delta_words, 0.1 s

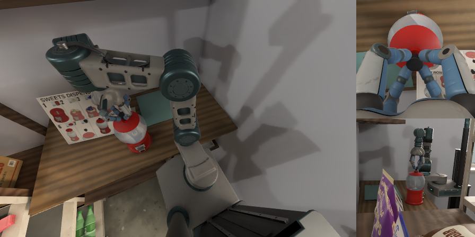R -243 412 299, 0 100 0, -88 0 47, 25, tips 0 -23 156, 21 0 157, 0 21 157, -23 0 157. Base. Camera 706, 0 83 56, 100 0 0

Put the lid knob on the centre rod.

R down 1 away 1 cw 29 close 15t500514493i481501490m502476487r522501489 B500500500
